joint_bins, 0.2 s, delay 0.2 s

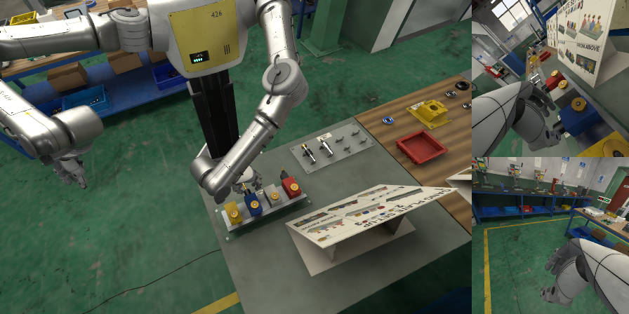R joints 92 93 -97 114 -101 106 -1, 455 -512 328, 31 -22 -93, -72 -70 -7, 33, tips 15 26 134, 26 75 135, 7 75 135, -11 43 71. L joints 87 4 -102 57 -92 101 -16, 552 -33 100, 1 6 -100, 6 -100 -6, 39, tips 14 -24 134, 28 -82 136, 7 -77 135, -11 -43 71. Torso joints 837. Base. Camera 904 -131 880, -54 11 -84, 33 94 -9

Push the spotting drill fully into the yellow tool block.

128 128 128 128 128 128 128 81 128 128 128 128 128 128 128 128 128 128 128 128 126 140 123 128 155 131 153 98 128 128 128 128 128 128 128 128 128 128 128 128 128 128 128 128
